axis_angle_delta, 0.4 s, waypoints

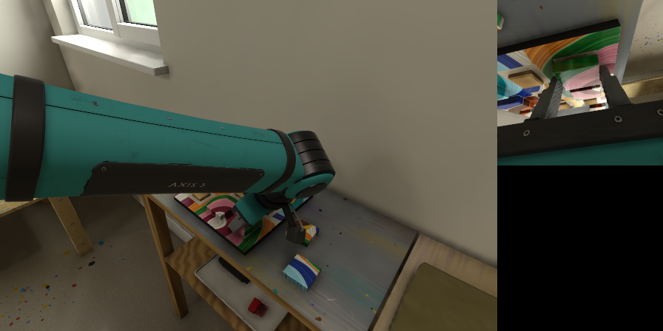R 616 -64 35, 7 52 -85, -99 13 0, 51. Camera 282 -316 448, 68 49 -55, 58 -81 0

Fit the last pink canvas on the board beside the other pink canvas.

position: 0.0 0.0 -0.6; rotation: -0.53 -0.43 -0.73 0.1; gripper: 4.2
